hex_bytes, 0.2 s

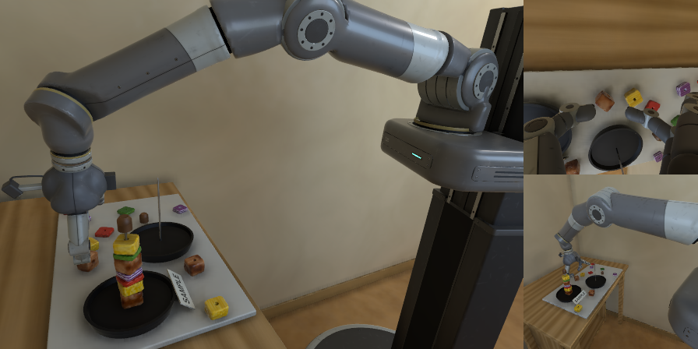R -325 372 559, -10 98 17, -41 -19 89, 45, tips 0 -35 158, 30 122 159, 0 33 160, -30 122 159. Base. Camera 443, 2 35 94, 100 -7 0

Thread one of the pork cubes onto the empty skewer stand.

7FA7FA8078017E69BCB3D800800800800800800800800800800800800800800800
